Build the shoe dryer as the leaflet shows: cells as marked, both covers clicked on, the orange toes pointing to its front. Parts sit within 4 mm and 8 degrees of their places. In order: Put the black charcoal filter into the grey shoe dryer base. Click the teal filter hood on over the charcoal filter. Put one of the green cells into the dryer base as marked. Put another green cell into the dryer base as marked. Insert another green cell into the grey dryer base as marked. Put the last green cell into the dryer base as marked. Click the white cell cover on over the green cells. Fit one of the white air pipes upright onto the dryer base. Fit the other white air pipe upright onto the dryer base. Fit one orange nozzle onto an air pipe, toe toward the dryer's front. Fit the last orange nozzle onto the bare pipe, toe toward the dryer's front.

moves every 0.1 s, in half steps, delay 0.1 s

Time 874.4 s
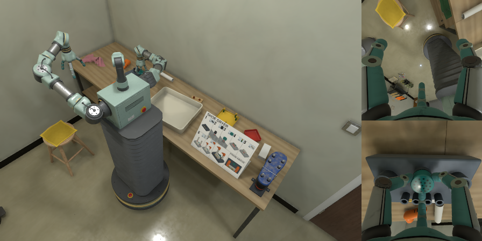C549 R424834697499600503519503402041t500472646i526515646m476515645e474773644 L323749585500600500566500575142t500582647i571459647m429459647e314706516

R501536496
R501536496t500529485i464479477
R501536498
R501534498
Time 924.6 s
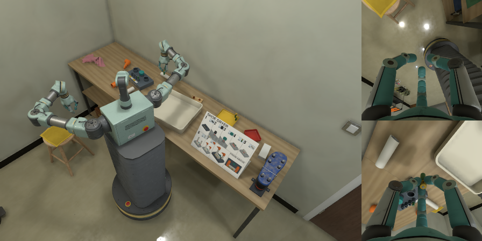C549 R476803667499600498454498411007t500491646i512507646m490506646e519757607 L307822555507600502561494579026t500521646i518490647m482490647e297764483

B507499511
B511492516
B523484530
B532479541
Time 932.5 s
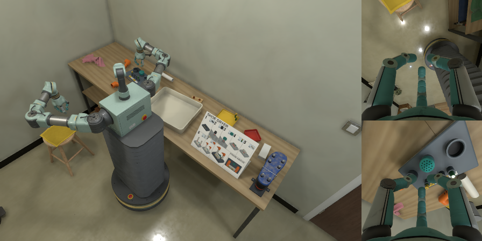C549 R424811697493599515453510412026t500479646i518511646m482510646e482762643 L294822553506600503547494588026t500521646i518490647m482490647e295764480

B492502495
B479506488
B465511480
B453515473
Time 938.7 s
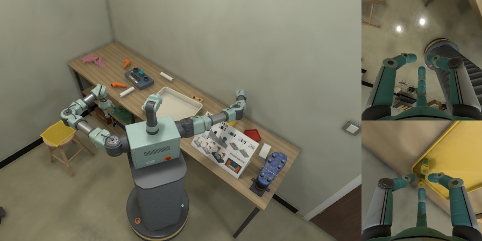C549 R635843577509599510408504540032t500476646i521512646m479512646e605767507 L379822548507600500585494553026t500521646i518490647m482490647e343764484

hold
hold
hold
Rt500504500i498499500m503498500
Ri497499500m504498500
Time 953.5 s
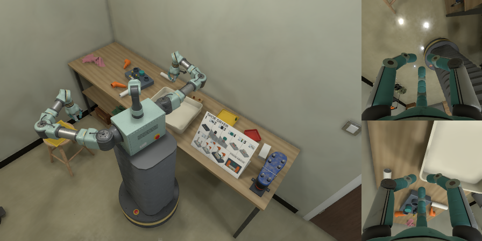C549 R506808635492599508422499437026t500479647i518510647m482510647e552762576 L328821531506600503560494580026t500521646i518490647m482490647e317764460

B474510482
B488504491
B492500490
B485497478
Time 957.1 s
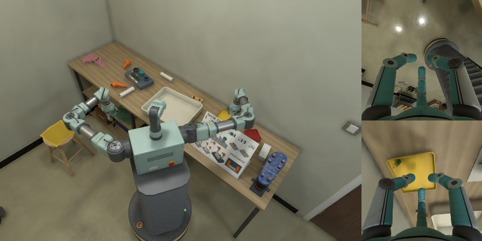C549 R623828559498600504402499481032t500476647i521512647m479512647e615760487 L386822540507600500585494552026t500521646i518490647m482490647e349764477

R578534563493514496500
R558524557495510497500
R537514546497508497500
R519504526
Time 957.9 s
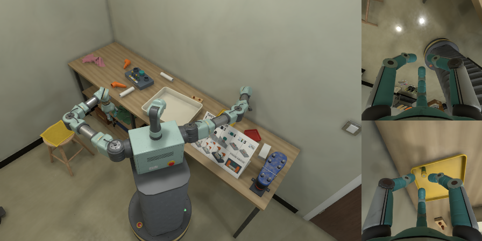C549 R636834570500600500401500488032t500476647i521512647m479512647e606769506 L386822540507600500585494552026t500521646i518490647m482490647e349764477

hold
hold
hold
hold
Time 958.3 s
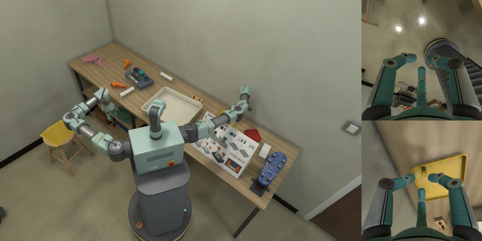C549 R636834571500600500401500488032t500476647i521512647m479512647e605769507 L386822540507600500585494552026t500521646i518490647m482490647e349764477

hold
R494498491
R489504488
R491514488
R494526491
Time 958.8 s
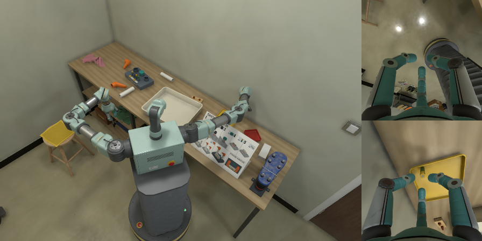C549 R635835569500600500401500488032t500476647i521512647m479512647e607768505 L386822540507600500585494552026t500521646i518490647m482490647e349764477

R497534495
R497536497
R498530499
R499524496
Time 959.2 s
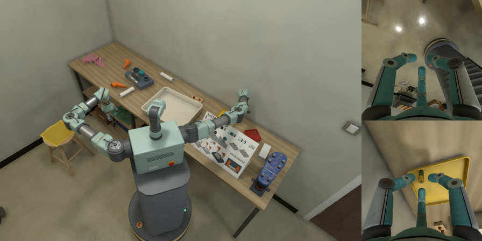C549 R635842569500600500401500488032t500476647i521512647m479512647e606771505 L386822540507600500585494552026t500521646i518490647m482490647e349764477

hold
R499504496
hold
hold
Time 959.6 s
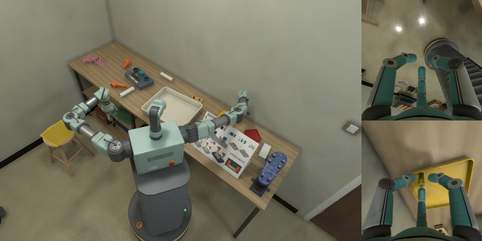C549 R635844569500600500401500488032t500476647i521512647m479512647e606771506 L386822540507600500585494552026t500521646i518490647m482490647e349764477

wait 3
R497496497
hold
hold
R498498499t500505500i496498500m504498500
Rt500506500i495497500
Rt500506500m504498500
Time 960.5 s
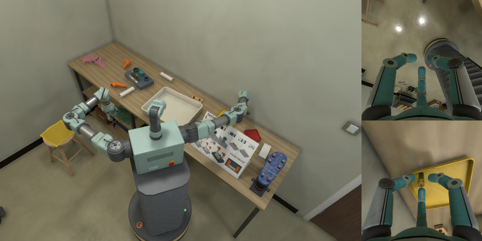C549 R635844569500600500401500488031t500477647i520512647m480512647e606771506 L386822540507600500585494552026t500521646i518490647m482490647e349764477

R497496497t500506500i495497500m504497500
Rt500506500i495497500m504497500
Rt500506500i495497500m504497500
Rt500506500i495497500m505498500
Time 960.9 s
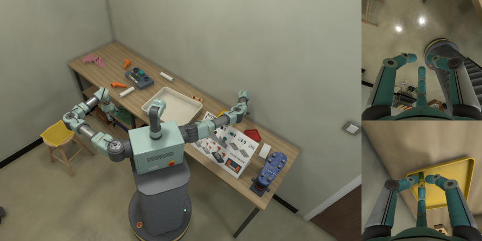C549 R635844569500600500401500488017t500485647i514508647m485509647e606771506 L386822540507600500585494552026t500521646i518490647m482490647e349764477

Rt500501500i499499500m505498500
Rt500505498i494497497m505497498
Rt500512493i484491490m514491491
Rt500520488i476487483m522487484
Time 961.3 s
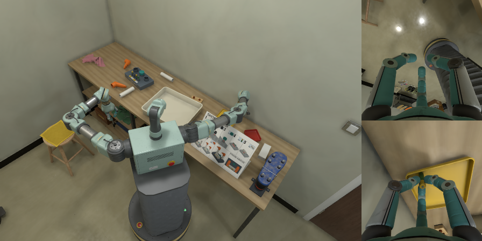C549 R635844569500600500401500488011t500488647i512507648m488507647e606771506 L386822540507600500585494552026t500521646i518490647m482490647e349764477

Rt500516491i480489487m518490488
hold
Rt500514492
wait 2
R499486496 L505494497499500496500t500504500i503498500m497498500
R499472496 L512488499500500494500
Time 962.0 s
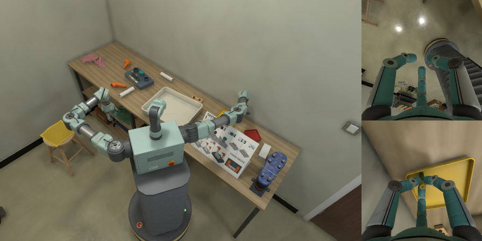C549 R635844569500600500401500488008t500490646i511506646m489507646e606771506 L386822540507600500585494552026t500521646i518490647m482490647e349764477

R499454496 L520480499499500488500i503498500m497498500
R495440497 L529474499500498484500
R477424500500494508500 L541464500498498476500
R453412502500486516500 L552458501498498469500
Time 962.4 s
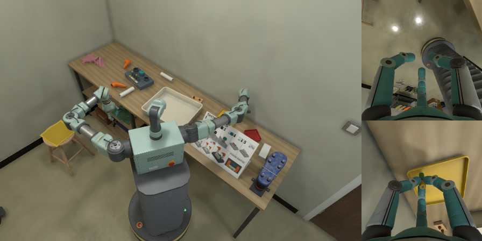C549 R634836569500600500401500488008t500490646i511506646m489507646e607768504 L390818540514599499585488552034t500525646i522488647m478488647e349764477

R425412505502478524500 L560450501497498466500
R404416504503472528500 L564448500499498463500
R391424503504470532500 L566446500499498463500
R386428500507470533500t500515492i479489487m519489487 L566446502497498464500
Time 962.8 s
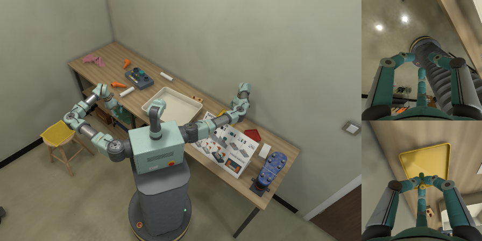C549 R623823571488599501403488477008t500490646i511506646m489507646e608765503 L400811541531595498581474553034t500525646i522487647m478487647e350765478

R386430498507472533500t500517490i477487484m521487485 L566448502497498464500
R385430494509472535500t500519489i475486482m524486483 L566448502497498464500
R385430494511472534500t500520488i474485480m525486481 L566448502497498464500
R384432491511472534500 L564448500497498464500
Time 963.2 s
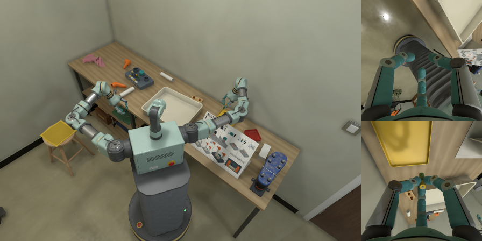C549 R603811571469595501413471460008t500490646i511506646m489506646e609764501 L412802541551586497573459555034t500525646i522487647m478487647e352767481

R385432488513472534500 L566448500496498462500
R385434486515474533500 L566448502496498462500
R385434486515474533500 L566448502496498462500
R384434482517476535500 L566448502497498464500
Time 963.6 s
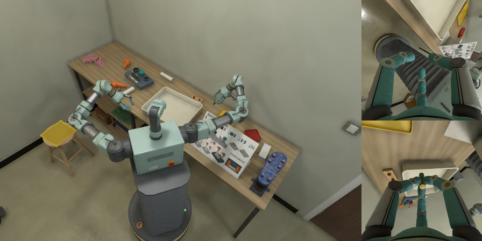C549 R580798569448586501430458442007t500490646i511506646m489506646e610762500 L426792542571571496560443557034t500525646i522487647m478487647e355773484

R385434480517476535500 L566448500497498464500
R387434477519478534500 L566448500497498464500
R386432475521478534500 L566448500496498462500
R386434475521480534500 L568448501496498462500
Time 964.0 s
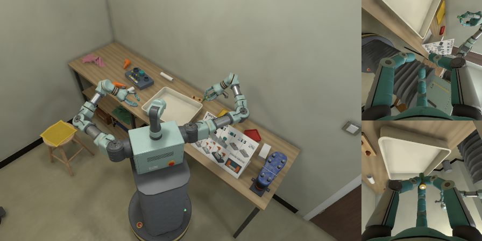C549 R562789567434575501446453430007t500490646i511506646m489506646e610762499 L436784543583556496547434559034t500525646i522487647m478487647e358777487

R387434471523480535500 L568450501496498462500
R387434469523482535500 L568448501497500464500
R388434467525482535500 L568450501497500464500
R390434464525484535500 L568450501495500464500
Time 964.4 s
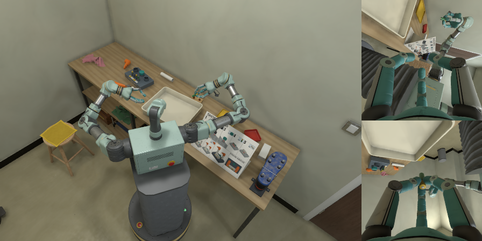C549 R540776562419558501467455417007t500490646i511506646m489506646e610762498 L450773543594534495530426561034t500525646i522487647m478487647e366786491

R389434462525486535500 L568450501494498462500e556552525
R390434458527488534500 L568448501494498462500e562554525
R392434456527488534500e495496512 L568450499496500462500e543538516
R393436451527490534500 L568450499497500464500e568548522
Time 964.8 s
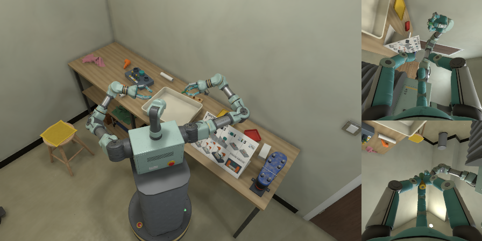C549 R520764556409540501483464408007t500490646i511506646m489506646e610762499 L463764544599512495512424563034t500525646i522487647m478487647e375795495

R396436450529490532500i473486481m524486482 L566452500497500464500e574548522
R402442449526492530500 L562454501495500466500e580552521
R423454456521494526500 L551462499497500472500
R443464463515498519500 L537472499497500480500
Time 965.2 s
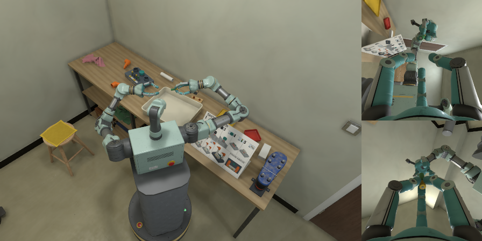C549 R504755549403525501493476403007t500490646i511506646m489506646e609761501 L473757545600493494498424565034t500525646i522487647m478487647e384801498

R467478477509500512500 L520482497499500488500
hold
L501496496
R497498497
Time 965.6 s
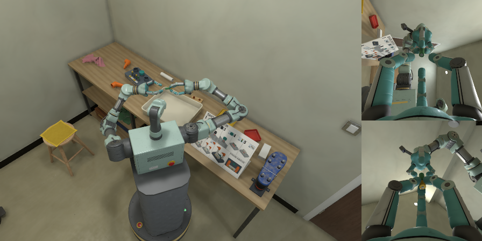C549 R497750545401516501496482402007t500490646i511506646m489506646e608762502 L478753545599484494491425566034t500525646i522487647m478487647e390804500

hold
L501498498
L516494498
L533492500500502498500
L541490498
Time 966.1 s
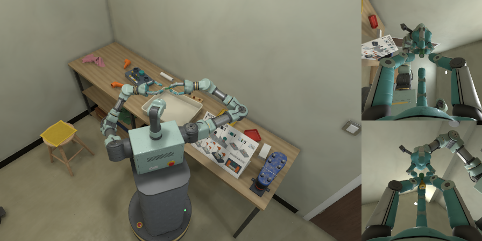C549 R497750545401516501496482402007t500490646i511506646m489506646e608762502 L480753545598484494491425566034t500525646i522487647m478487647e392804500

L538492496
L530492494
L521492495
hold
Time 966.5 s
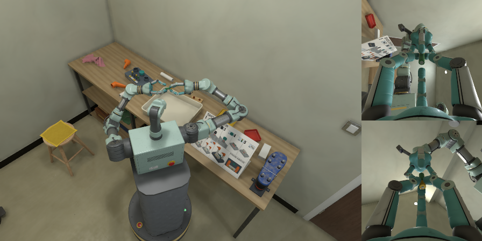C549 R497750545401516501496482402007t500490646i511506646m489506646e608762502 L486752545598483494491425566034t500525646i522487647m478487647e396803502

hold
hold
Lt500496500i496502500m504502500
Lt500495500m505503500
Li495503500
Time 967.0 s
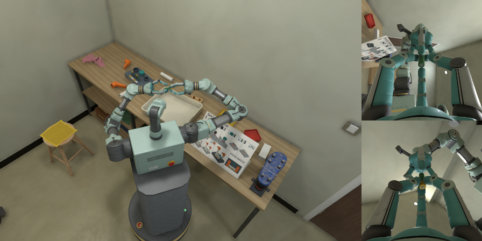C549 R497750545401516501496482402007t500490646i511506646m489506646e608762502 L487752545598483494491425566033t500524646i521488647m479488647e396803502

Lt500495500i495503500m505503500
Lt500495500i495503500m505503500
Lt500495500i495503500m505503500
Lt500495500i495503500m505503500
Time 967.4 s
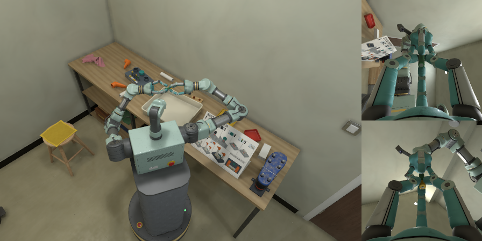C549 R497750545401516501496482402007t500490646i511506646m489506646e608762502 L487752545598483494491425566017t500517646i515492647m486492647e396803502

Lt500495500i495503500m505503500
Lt500495500i499501499m503502499
Lt500497498i494504496m506504496
Lt500489493i483510489m516509489
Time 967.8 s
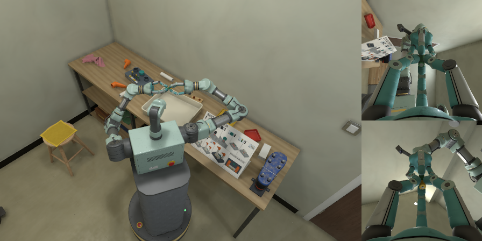C549 R497750545401516501496482402007t500490646i511506646m489506646e608762502 L487752545598483494491425566011t500513647i512493648m488493648e396803502

Lt500483489i476514483m524514483
Li477513484m523513484
Li477513484
hold
Lt500483490i476513483m523513483
hold
Lt500482489i475514482m524513482
Rt501515492i479489487m520489487 Lm525514482
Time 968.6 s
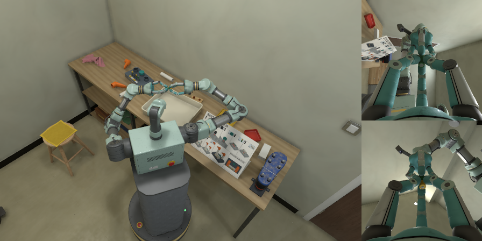C549 R497750545401516501496482402008t500490646i511506646m489506646e608762503 L488752545598483494491425566008t500512645i511494646m490494646e396803502

Rt500505497i493496496m507496496 Lt500481489i474514481
Rt500499500i501500500m499500500
Rt500498500i502501500m498501500
Rt500497500i502502500m498502500
Rt500497499i503502499m497502499
Rt500492500i505503500m494504500
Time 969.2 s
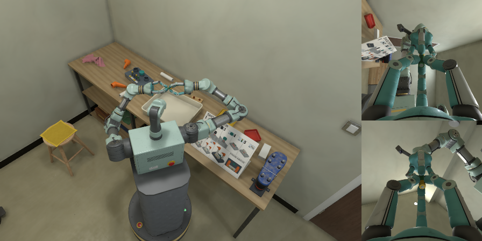C549 R497750545401516501496482402014t500486647i513507647m486508646e608762502 L487752545598483494491425566008t500511645i511494646m490494646e396803502

Rm496503500
hold
hold
hold
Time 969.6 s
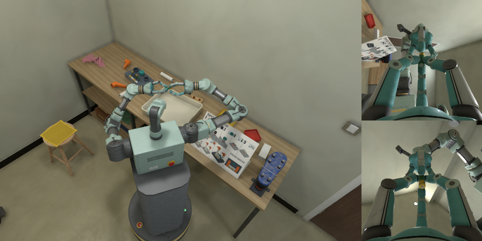C549 R497750545401516501496482402026t500479647i518510647m481511646e608762502 L487752545598483494491425566008t500511645i511494646m490494646e396803502

hold
R501496496
R509496496
R520494497
R530492496
R536490497
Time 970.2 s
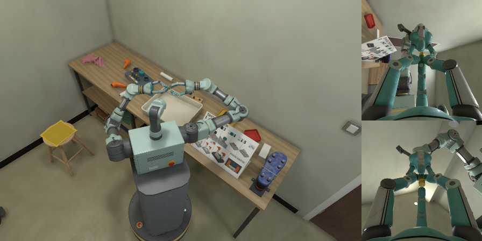C549 R499750544401516501496482402026t500479647i518510647m481511646e609762501 L487752545598483494491425566008t500511645i511494646m490494646e396803502

R534490495
R528492495
R515494496
hold
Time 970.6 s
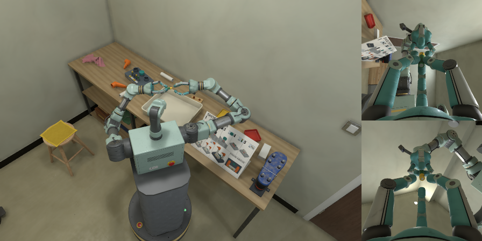C549 R505749544401516501496482402026t500479647i518510647m481511646e611761496 L488752545598483494491425566008t500511645i511494646m490494646e396803502

hold
hold
Li474515481m526513482 B501501498
B503504492
B507508482
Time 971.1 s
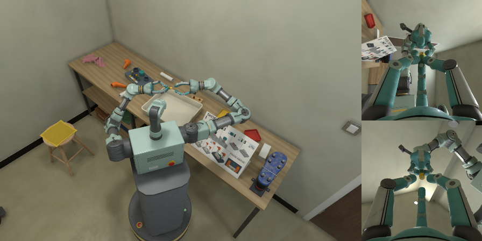C549 R506749544401515502496482402026t500479647i518510647m481511646e611761496 L488752545598483493492425566008t500511645i511494646m490494646e396803503

B512513472
R496498499 L496498499 B516517463
B519521454
B523524446
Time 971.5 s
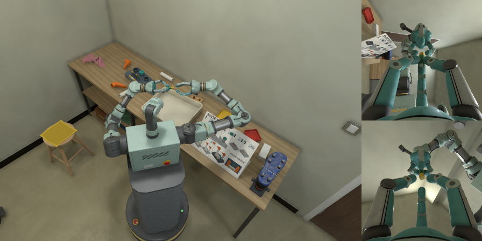C549 R509749545402516510487482403026t500479647i518510647m481511646e609761489 L490752547597483485497425566008t500511645i511494646m490494646e396803511

L500496496502500499500 B526527439
B529529434
B531531428
B533533423
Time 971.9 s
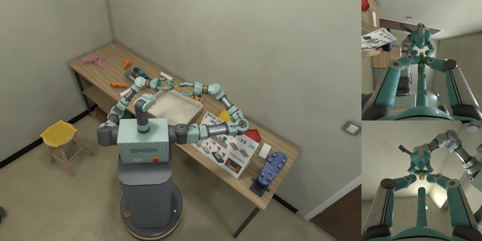C549 R514749545405516528469482407026t500479647i518510647m481511646e603761472 L497751551593483467509425565008t500511645i511494646m490494646e397803532

B535535420
B536536419
B536536418
B536536417
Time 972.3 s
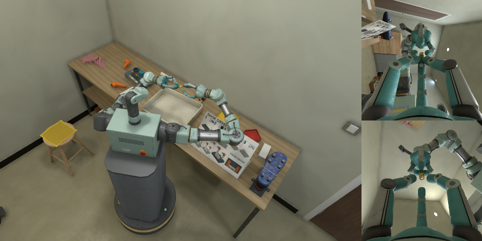C549 R522749544416516553445482418026t500479647i518510647m481511646e587761448 L507751554581483443526425561008t500511645i511494646m490494646e408803565

B535535418
B534534421
B533532426
B531531430
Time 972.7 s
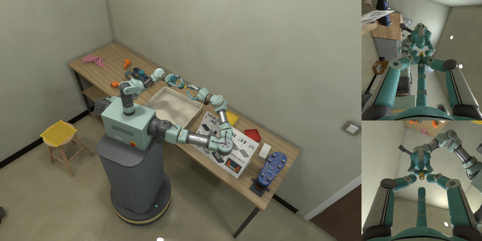C549 R529749540431516571428482433026t500479647i518510647m481511646e570761432 L517751554565483426540425553008t500511645i511494646m490494646e423803588

B527528436
B524526443
B521522450
B518519458
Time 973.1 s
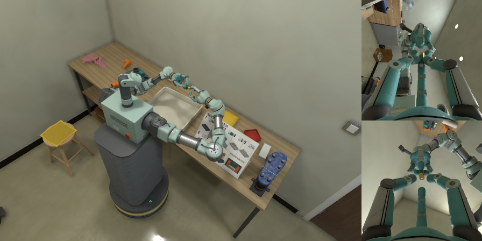C549 R534749537444516582417482447026t500479647i518510647m481511646e554761423 L524751553551483416548425545008t500511645i511494646m490494646e437803603

L496498499 B514515467
B510511476
B506506486
hold
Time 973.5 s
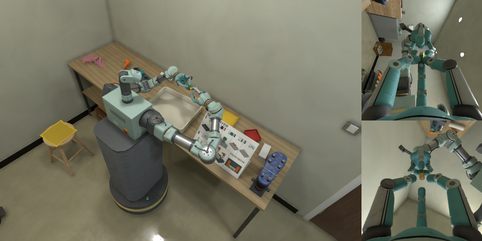C549 R536749536451516586413482453026t500479647i518510647m481511646e547761420 L527752552545483412552425541008t500511645i511494646m490494646e444803608

hold
hold
hold
hold
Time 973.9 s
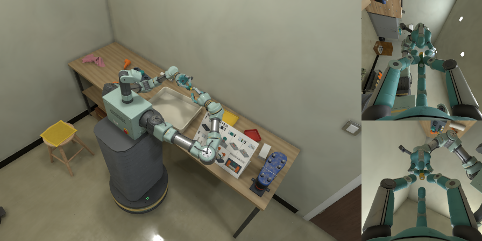C549 R536749535451515586413482453026t500479647i518510647m481511646e547761420 L527752551545483412552425541008t500511645i511494646m490494646e444803608

hold
hold
R496496499
hold
hold
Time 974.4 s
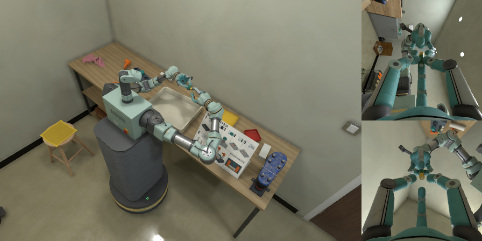C549 R536749536451516586413482453026t500479647i518510647m481511646e548761420 L527752552545483412552425541008t500511645i511494646m490494646e444803609

hold
hold
E510501
E532503
E564505
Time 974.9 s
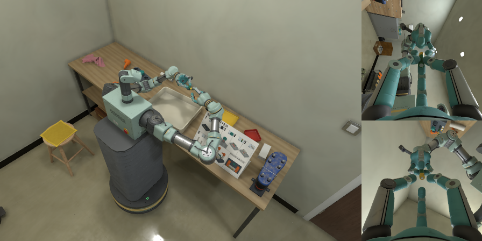C549 R536749536451516586413482453026t500479647i518510647m481511646e548761420 L527752552545483412552425541008t500511645i511494646m490494646e444803609

E598507
E626509
E645510
E653510
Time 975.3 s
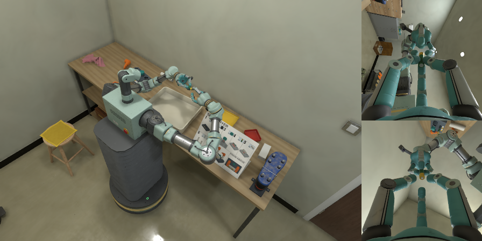C549 R536749536451516586413482453026t500479647i518510647m481511646e548761420 L527752552545483412552425541008t500511645i511494646m490494646e444803609

E649510
E634509
E609508
E575505
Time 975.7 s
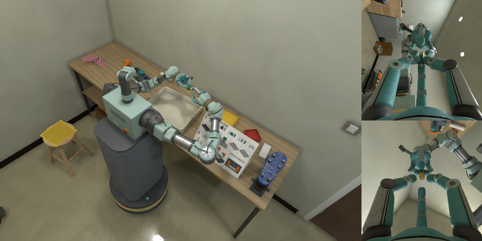C549 R536749536451516586413482453026t500479647i518510647m481511646e548761420 L527752552545483412552425541008t500511645i511494646m490494646e444803609

hold
hold
hold
hold
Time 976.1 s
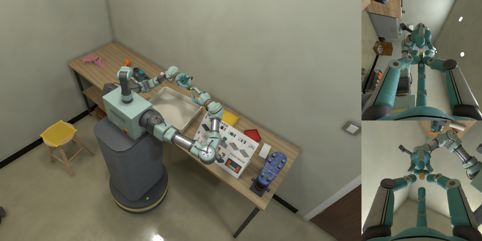C549 R536749536451516586413482453026t500479647i518510647m481511646e548761420 L527752552545483412552425541008t500511645i511494646m490494646e444803609

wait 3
R512510492492502492500 L477506521
R525524483483502487500 L456516546
R535546479475502477500 L433528575502500502500
R533564479471502473500 L419534589504500502500
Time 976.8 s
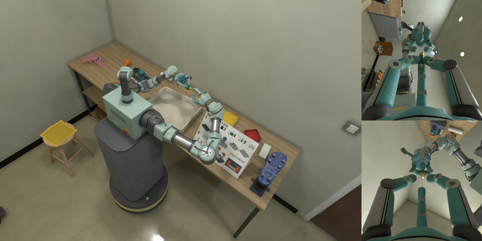C549 R538751534452520585413483455026t500479647i518510647m481511646e547761420 L524753555545483412552425541008t500511645i511494646m490494646e441804610

R525578485467502469500 L412538599510500506500
R516586489465502469500 L410538599516502507500
R504586496465502469500 L410536599525502513500
R498582500467502471500 L412536599531502515500
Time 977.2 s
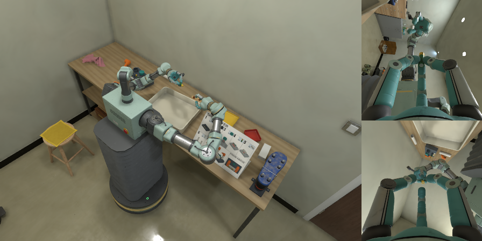C549 R543764531458543580410490458026t500479647i518510647m481511646e548761421 L510760571546489412554425537008t500511645i511494646m490494646e425806619

R496566502473500477500 L412536599535500519500
R496548502481500483500 L412536599535500519500
R496526500490500490500 L410536599537500521500
L410536597537500521500
